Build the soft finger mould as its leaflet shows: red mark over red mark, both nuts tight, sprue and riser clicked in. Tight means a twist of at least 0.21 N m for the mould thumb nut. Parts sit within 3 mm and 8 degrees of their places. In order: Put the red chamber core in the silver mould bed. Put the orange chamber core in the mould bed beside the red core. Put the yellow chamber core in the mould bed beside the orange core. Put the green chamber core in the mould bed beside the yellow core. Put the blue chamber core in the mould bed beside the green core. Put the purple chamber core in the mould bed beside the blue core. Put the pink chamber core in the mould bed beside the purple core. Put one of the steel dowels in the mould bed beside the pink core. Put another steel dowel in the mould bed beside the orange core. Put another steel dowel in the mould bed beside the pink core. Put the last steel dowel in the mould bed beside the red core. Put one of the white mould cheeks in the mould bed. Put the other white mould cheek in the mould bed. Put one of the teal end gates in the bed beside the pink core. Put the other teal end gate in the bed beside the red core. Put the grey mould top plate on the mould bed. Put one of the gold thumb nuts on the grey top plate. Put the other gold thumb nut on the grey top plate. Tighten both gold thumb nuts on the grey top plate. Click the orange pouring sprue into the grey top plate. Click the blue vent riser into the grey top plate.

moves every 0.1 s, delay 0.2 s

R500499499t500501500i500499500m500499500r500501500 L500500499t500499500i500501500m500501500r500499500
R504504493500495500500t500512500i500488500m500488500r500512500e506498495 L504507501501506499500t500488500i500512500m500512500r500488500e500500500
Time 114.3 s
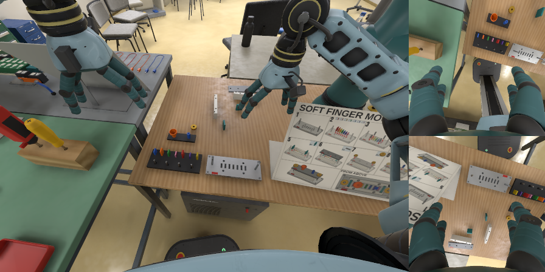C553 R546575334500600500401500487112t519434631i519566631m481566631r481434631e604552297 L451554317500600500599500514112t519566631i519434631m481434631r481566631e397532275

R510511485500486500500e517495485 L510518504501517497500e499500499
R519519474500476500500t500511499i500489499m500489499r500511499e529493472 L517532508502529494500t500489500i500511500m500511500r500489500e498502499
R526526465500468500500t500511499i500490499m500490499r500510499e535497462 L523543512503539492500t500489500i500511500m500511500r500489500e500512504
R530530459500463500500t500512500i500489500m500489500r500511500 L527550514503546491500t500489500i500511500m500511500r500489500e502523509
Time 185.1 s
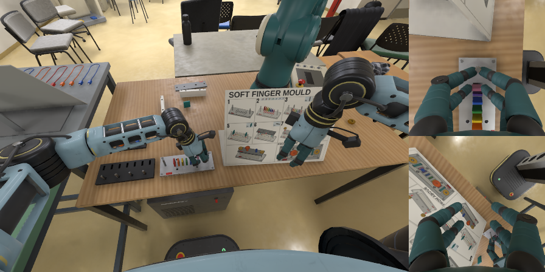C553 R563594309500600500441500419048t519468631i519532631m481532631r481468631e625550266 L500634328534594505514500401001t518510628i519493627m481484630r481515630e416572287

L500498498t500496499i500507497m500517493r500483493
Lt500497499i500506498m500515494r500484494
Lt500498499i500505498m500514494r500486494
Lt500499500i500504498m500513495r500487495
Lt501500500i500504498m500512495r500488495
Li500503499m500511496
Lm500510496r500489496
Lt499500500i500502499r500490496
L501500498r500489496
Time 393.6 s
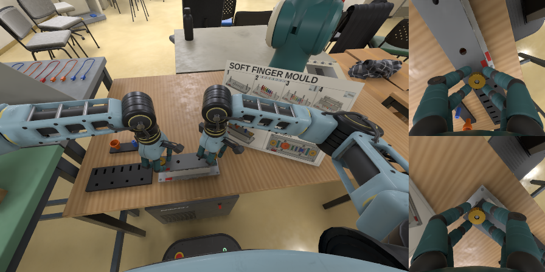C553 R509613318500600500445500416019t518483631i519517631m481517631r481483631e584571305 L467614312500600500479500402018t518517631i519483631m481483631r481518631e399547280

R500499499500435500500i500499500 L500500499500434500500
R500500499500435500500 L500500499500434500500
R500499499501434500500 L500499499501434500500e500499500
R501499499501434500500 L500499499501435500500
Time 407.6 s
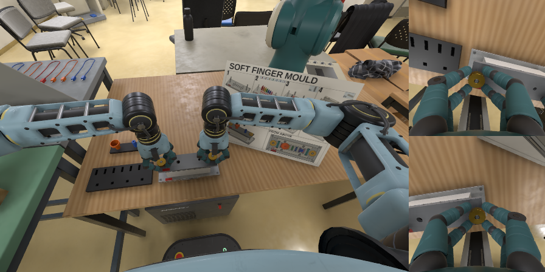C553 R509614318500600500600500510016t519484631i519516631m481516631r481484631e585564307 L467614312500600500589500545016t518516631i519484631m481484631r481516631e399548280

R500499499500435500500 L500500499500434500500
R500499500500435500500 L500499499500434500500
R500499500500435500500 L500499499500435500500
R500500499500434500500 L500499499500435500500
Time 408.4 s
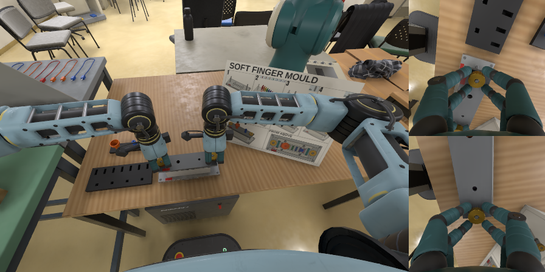C553 R509614318500600500483500599016t519484631i519516631m481516631r481484631e585560307 L467614312500600500449500586016t518516631i519484631m481484631r481516631e398548280

R500500499500435500500 L500500499500435500500
R500499499500438500500t500505500i500496500m500495500r500505500 L500500499500438500500t500494500i500505500m500505500r500495500
R500499500500457500500i500496500m500495500r500505500 L500499499500457500500t500501499i500505500m500505500r500495500
R500499500500478500500t500499500i500496500m500495500r500500499 Li500499500m500505500r500495500
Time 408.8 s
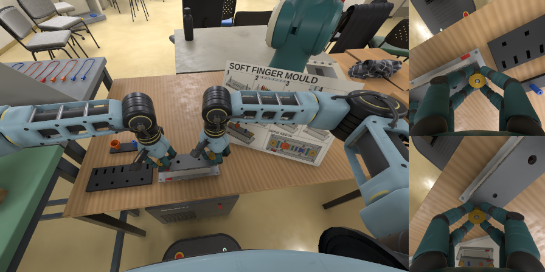C553 R509614318500600500417500556009t519488631i519513631m481513631r481487631e585558307 L467614312500600500402500522008t518512632i519487631m481487631r481512631e398548280

Ri500495500m500495500r500499500 L500499499500494500500t500495499i500502499m500503499r500498499
R501500499i500501500m500494500 L500500499t500490498i500507497m500506497r500494497
Rt500504499i500495498m500495498r500507498 Lt500489497i500511496m500508496r500491496
Rt500508497i500490495m500490494r500513495 Lt500492497m500509496r500491496
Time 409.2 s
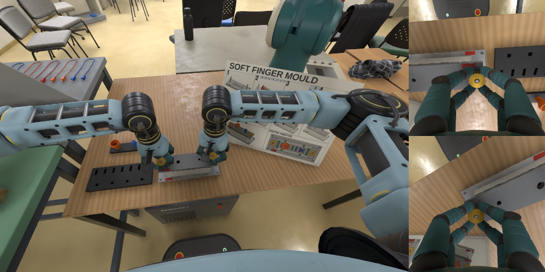C553 R509614318500600500405500530007t519488631i519510631m481508632r481488631e585558307 L467614312500600500400500494007t519512631i519489631m481490631r481510631e398549280

L501499499t500493497i500511496m500509496r500491496
Lm500509496r500491496
Rm500492496 L502499499
hold
Lt499494497i500511495m500508496r500490495
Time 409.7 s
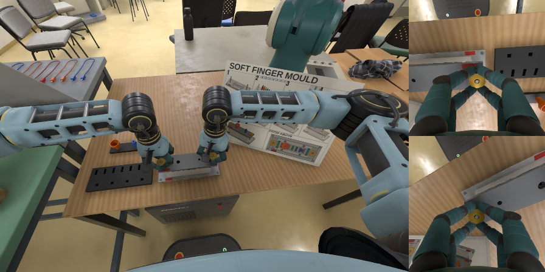C553 R509614318500600500405500530002t519491630i519509630m481506630r481492630e585558307 L467614312500600500400500494000t520507630i519491631m481493630r481508630e398549280

Lt499493497i500511495m500509496r500489495
Lt499492496i500513494m500510495r500488494
Lm500511495r500487494
R501499499500512500500 L501499499500512500500i500512494m500509495r500488494
R501499499500533500500t499504499i500492497m500493497r500508497 L501499499500532500500t499493497i500511495m500509496r500489495
R500500499500551500500i500493497r500507497 L501499499500551500500m500508496
R500500499500560500500r500507497 L501499499501560500500t499494498r500490496
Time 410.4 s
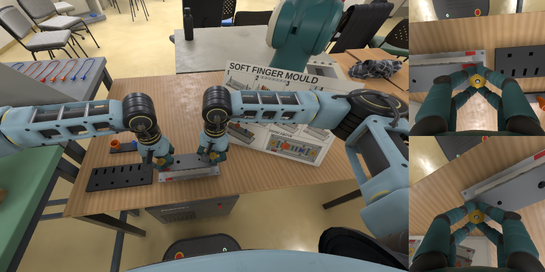C553 R510614318500600500406500534002t519491630i519509630m481506630r481492630e585558307 L467614312500600500400500498000t520506630i519492630m481494629r481508630e399549280

R500500499500562500500t500505498i500492496m500492496r500508496 L500499499501562500500e501498500
R500500499500563500500t500506498i500491496m500491496r500509496 L500499499501563500500
R500499499500563500500t500506497i500490496m500490495r500510496 L500499500500563500500
R500499499501563500500i500491496 L501499500500563500500m500507497
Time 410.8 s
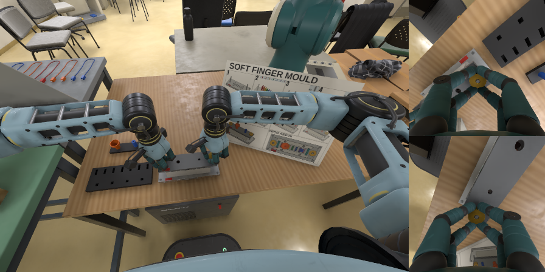C553 R509614318500600500448501585002t519490630i519509630m481507630r481492630e585559307 L467614312500600500420500561000t520506630i519492630m481495629r481507630e398549280

R500499499501563500500r500509496 L501499500500563500500e501497501
R500499499501563500500 L501499500501563500500
R500499499500563501500 L501499500501563500500
R500499499500562501500 L501499500501563500500
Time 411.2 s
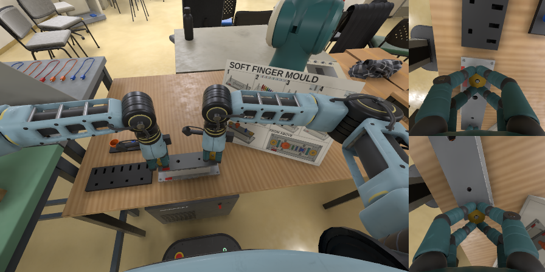C553 R510614318500600500523500597000t519492630i519508630m481507630r481492630e585561307 L467614312500600499487501599000t520506630i519491631m481495629r481506630e399548280

R500499499500562500500 L502499500500563500500
R499499500500563500500 L502499500500563500500
R499499500501563500500 L502499500500563499500e501496501
R500499500501563500500 L502499500500563499500
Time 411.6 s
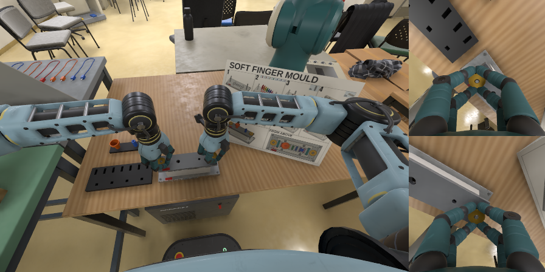C553 R510614318500600499585501553000t519492630i519508630m481507630r481492630e585563307 L467614312500600500561500580000t520505630i519491631m481495629r481506630e399548280

R500499500501563500500 L501499500500563499500
R500499500500563500500 L502499500500563500500
R500499500500551500500 L502499500501551500500
R500499500500530500500 L502499500500530500500
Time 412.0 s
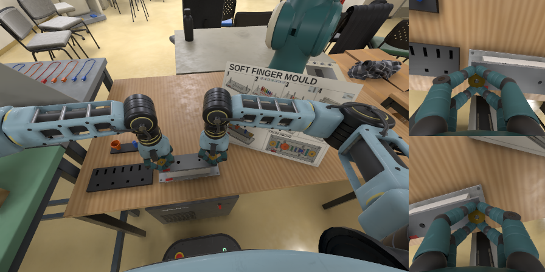C553 R510615318500600500597500477000t519492629i519508630m481507630r481493630e585565306 L467616312500600499599500514000t520504630i519490631m481495630r481506630e399549280

hold
hold
hold
R500499500500509500500 L502498500501509499500
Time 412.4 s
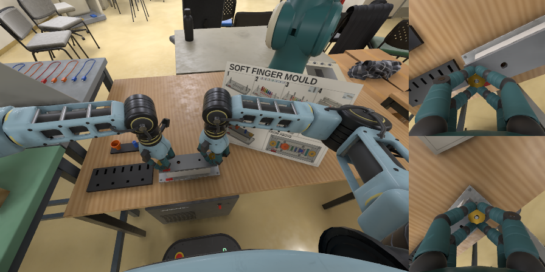C553 R510615318500600500577500436000t519492629i519508630m481507630r481493630e585567306 L467616312499600499595500468000t520504630i519490631m481495630r481506630e399549281

R500499500500518500500 L502498500501517499500
R500499500501523500500 L502499500500523500500
R500499500501524500500 L502499500500525500500
R500499500500525500500 L502499500500525500500
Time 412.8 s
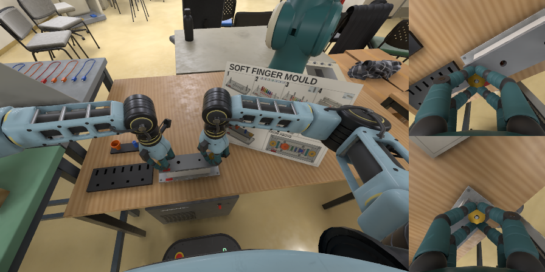C553 R510615318500600500570500429000t519492629i519508630m481507630r481493630e585567306 L467616312500600500591500459000t520504630i519490631m481495630r481506630e399549280

R501499500500525500500 L502498500500525499500
R501499500500525500500 L502498500500525500500
R501499500501525500500 L502498500500525500500
R501499500501525500500 L502499500500525500500
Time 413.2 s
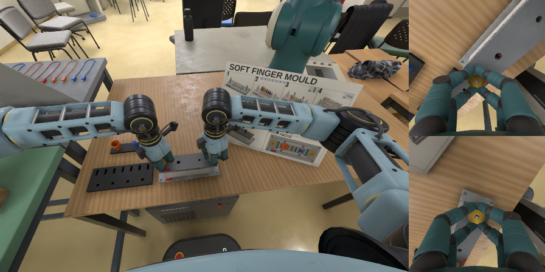C553 R510615318500600500546500411001t519491630i519508630m481507630r481493630e585568306 L467616312500600500575500434000t520504630i519490631m481495629r481506630e399549280

R501499500500526500500 L502499500500526500500
R501499500500526500500 L502498500501526500500
R501499500500526500500 L502498500501526500500
R500498500500525500500 L503498499500525499500
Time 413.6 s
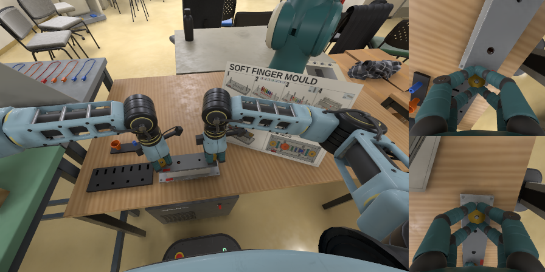C553 R510615318500600500516500401000t519491630i519507630m481508631r481494629e585569305 L467616312499600499551500414000t520502629i519491631m481497629r481506630e399549280

R500498500500525500500 L503498499500525499500e502496501
R501498500500525500500 L503498499500526500500
R501498500501526500500 L503498499500526500500
R501498500501526500500 L503498499500526500500
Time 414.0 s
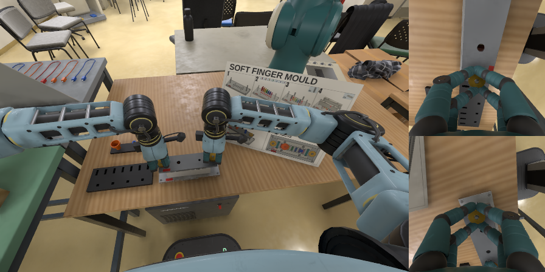C553 R510615318501600500485500401000t519492629i519506629m481508630r481495629e584570305 L467616312500600500522500402000t521501628i519491631m481499628r481508631e399549280

R500498500501525500500 L503498498500525500500
R500498500500520500500e500499502 L503498498500520500500
R500498500500514501500 L503498498500514500500
R501498500500510501500 L503498498500511500500
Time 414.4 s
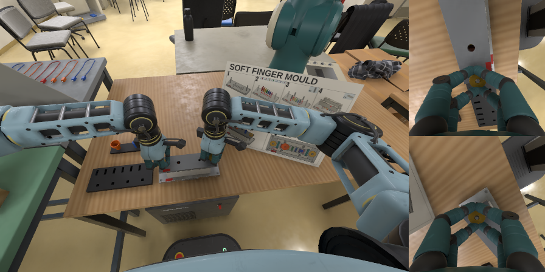C553 R510616318501600500455500411000t519493629i519504629m481507630r481497628e584571304 L467616312500600500490500400000t521501628i519490631m481500627r481508631e399548280

R501498500500509500500 L503498498500509500500
R501498500500509500500 L503499497500509500500
R501499499500498500500 L501499499500498500500
hold
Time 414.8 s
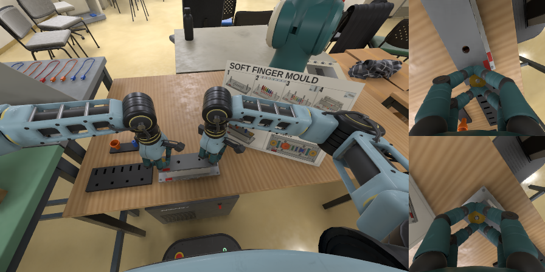C553 R510615318500600500443500418000t519493629i519504628m481507630r481498628e584570305 L467614312500600500476500403000t521501628i519490631m481500627r481509631e399548280

hold
hold
hold
Lm500502499
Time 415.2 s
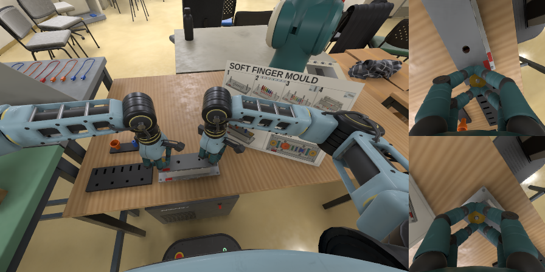C553 R509615318500600500444500417000t519493629i519504628m481506630r481497628e584570305 L467615312500600500478500403000t521501628i519490631m481500627r481510632e399548280

Lt498503501i500507497m500497501r500493496
Lt498511502i500498499m500488503r500501498
Lt498515503i500494500m500484504r500506500
Lt498515503i500494500m500482505r500505500
Lt498511501i500495500m500483504
Lt499505500
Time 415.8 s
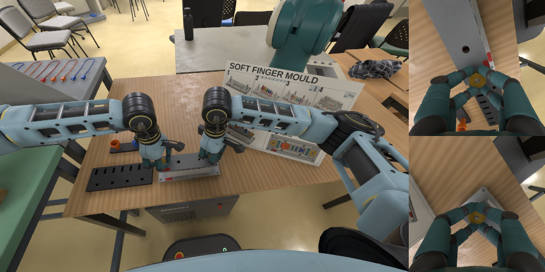C553 R510615318500600500445500417000t519493629i519504628m481506630r481497628e584570305 L467614312500600500478500403010t520512631i519486631m481492629r481513631e399548280

Lt499500500i500499500m500498500
L501499499500495500500t500498500m500502500
L501499498500478500500
L502499497501461500500
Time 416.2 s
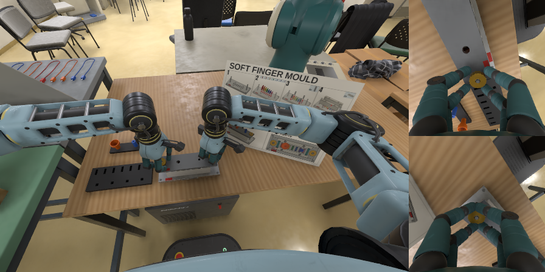C553 R509615318500600500445500417000t519493629i519504628m481506630r481497628e584570305 L467614313500600500478500403019t518519631i519483631m481481632r481516631e399548280

L502499498501451500500t500499500
L501499498500448500500
L501499499500447500500
L500500499500447500500e500499500
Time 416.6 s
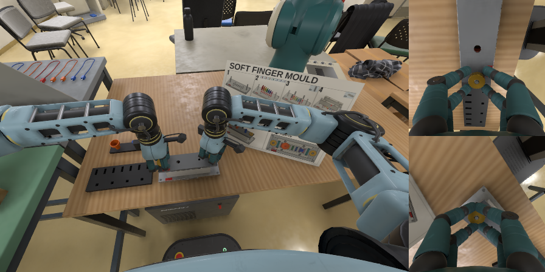C553 R509615318500600500445500417000t519493629i519504628m481506630r481497628e584570305 L467614312500600500524500403018t518517631i519483631m481483632r481516631e399548280

L500500499500447500500
L500500499500447500500t500495500i500505500m500506500r500494500
L501499499500447500500
L501499499500452500500t500495500i500505500m500506500
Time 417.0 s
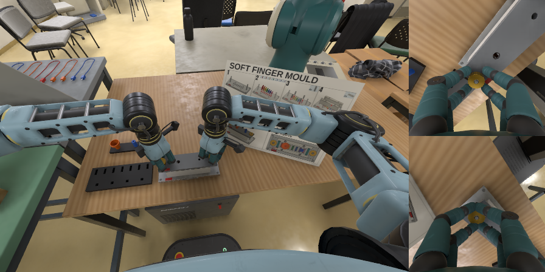C553 R509615318500600500445500417000t519493629i519504628m481506630r481497628e584570305 L467614312500600500579500438017t518516631i519483631m481483632r481516631e399548280

L501499499500469500500t500495500i500505500m500507499r500494500
Lt500495500i500505500m500501499r500497500
Lt500497500i500505500r500500499
Lt500501500i500506500
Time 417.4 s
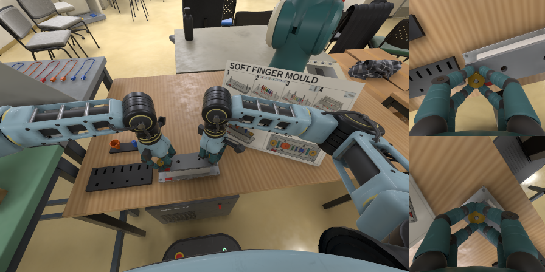C553 R510615318500600500445500417000t519493629i519504628m481506630r481497628e584570305 L467614312500600500599500484005t518510631i519489631m481488632r481510632e399549280

Li500506499
L501500499500502500500t500495498i500506497m500507497r500493498
L501500498500510500500t500491497i500510495m500512496r500488496
L501499498500519500500t500490496i500512494m500514495r500486495
L501499499500524500500t500495498i500508496m500510496r500490496
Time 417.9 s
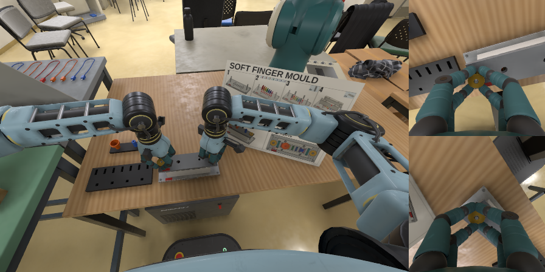C553 R510615318500600500445500417000t519493629i519504628m481506630r481497628e584570305 L467614312500600500599500485002t519510631i519491632m481487631r481511631e399549280

L501499499500525500500i500509496
L501499499501525500500i500509496e502496501
L501499499501526500500
R501499499 L501499499500526500500t499496498i500511495m500508497r500490496
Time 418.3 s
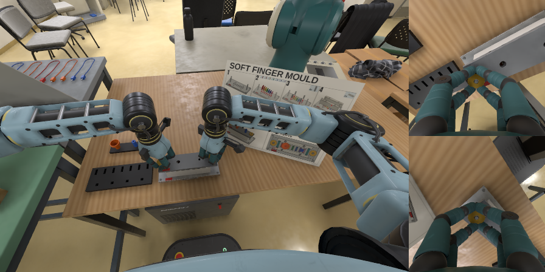C553 R510614318500600500445500417000t519493629i519504628m481506630r481497628e584570305 L467614312500600499592500461000t520505630i519491631m481491630r481507630e399549280

L501498500500524500500i500513494r500489495
L502498500500519500500t499497498m500507497r500489495
L502498499500513500500
L502498499500510500500
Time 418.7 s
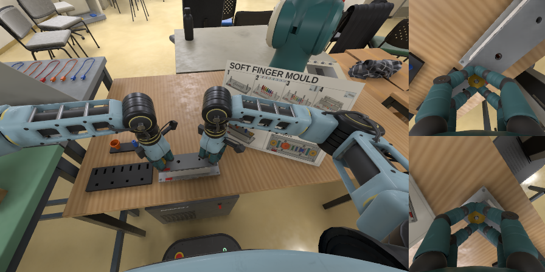C553 R510614318500600500445500417000t519493629i519504628m481506630r481497628e584570305 L467614312500600500576500434000t520503629i519490631m481495629r481507630e399548280

L502498500500509500500
L502498500500509500500
L502498500500509500500
L503498500500509500500
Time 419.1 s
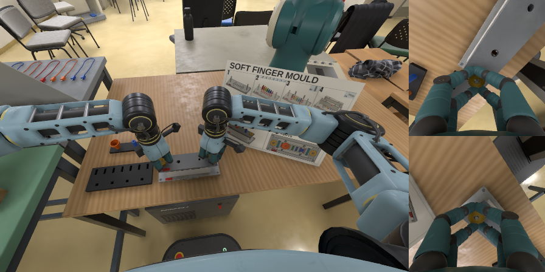C553 R510614318500600500445500417000t519493629i519504628m481506630r481497628e584570305 L467614312500600500565500424000t520501628i519491631m481498628r481506630e399548280

L503498499501509500500
L503498499501509500500
L503498500500510500500
L503498500500510500500
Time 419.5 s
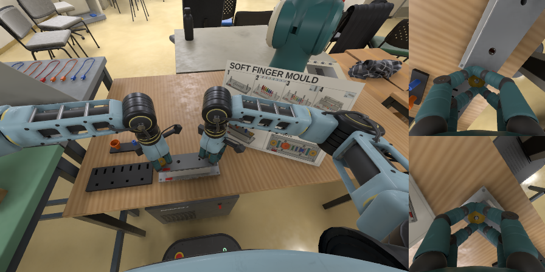C553 R510614318500600500445500417000t519493629i519504628m481506630r481497628e584570305 L467614312500600500557500418000t521499626i519491631m481499628r481507630e399548280

R501500499500500500500 L501499499500497500500
hold
hold
hold
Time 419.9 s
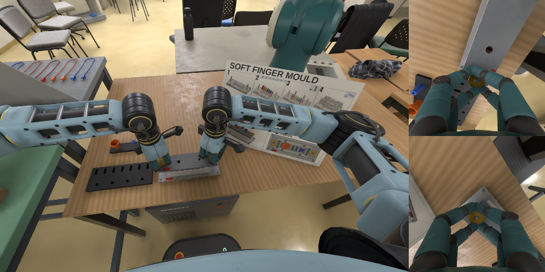C553 R510614318500600500445500417000t519493629i519504628m481506630r481497628e584570305 L467614312500600500551500414000t521498626i519490631m481500627r481508631e399548280

hold
Rt499502500i500498499m500493497r500503499 Lt499503502i500511495m500499501r500490496
Rt499496501i500505501m500501499r500495501 Lt499510504i500502498m500491503r500499498
Rt499490502i500513503m500511501r500486503 Lt499518505i500493500m500483505r500508500
Rt499488502i500516503m500513502r500484503 Lt499520504i500490500m500480504r500512500
R501499499t500489501i500518503m500514501r500482503 Lt498524505i500489500m500477505r500512501
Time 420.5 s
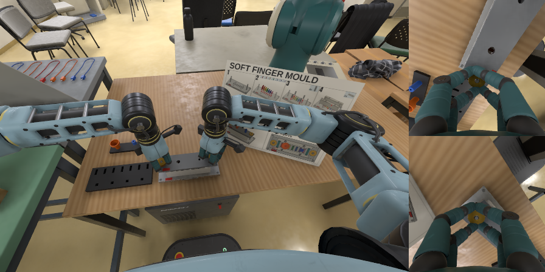C553 R510614318500600500445500416000t519491630i519505628m481507630r481496628e584570305 L467614312500600500556500417000t521499627i519490631m481500626r481509631e398548280

Ri500514502m500508501r500482503 Lt498521503i500493500m500480503
Rt500498500i500505500m500505500r500492501 L501500499t498506501i500497500m500493501r500503500
Rt500501500i500499500m500501500r500499500 Lt499499500m500501500
Rm500499500r500503500 Lt499496500i500501500r500499500
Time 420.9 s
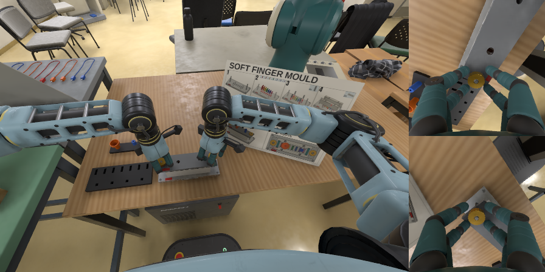C553 R509614318500600500445500417028t519479631i519522631m481520631r481478631e584570305 L467614312500600500555500417028t520524631i519480631m481477631r481520631e398548280

Rm500499500
hold
Rr500502499 Lt500499500
hold
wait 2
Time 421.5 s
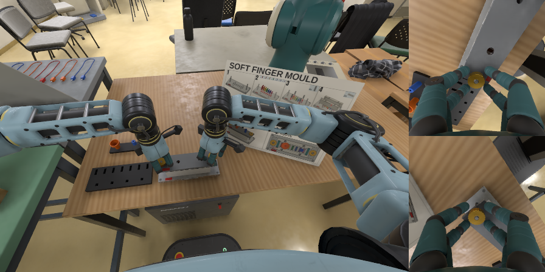C553 R509614318500600500445500417024t519480631i519520631m481520631r481480631e584570305 L467614312500600500555500417024t518520631i519480631m481480631r481520631e398548280

Rr500499500
hold
L500500499
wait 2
R502491499t500494500i500506500m500506500r500494500 L498490500
R507482498500499500500 L495481502t500501500i500499500m500499500r500502500
R522475496500496500500e521484496 L482481508500497500500r500501500
R537473493500493500500e535475490 L468488515500494500500r500501500
R548473491500491500500 L455497521500491500500
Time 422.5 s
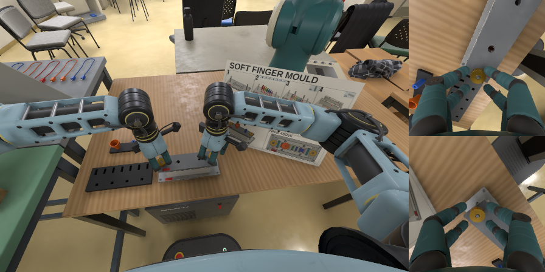C553 R511611317500600500445500416034t519475631i519524631m481525631r481475631e585569305 L466611312500600500555500417024t518520631i519480631m481480631r481520631e398547279

R552472491500490500500 L449502524500490501500
R553473491500490499500 L446505526500490501500
R553473491499490499500 L445506526501490501500
R553473490499491499500 L445507526501490501500
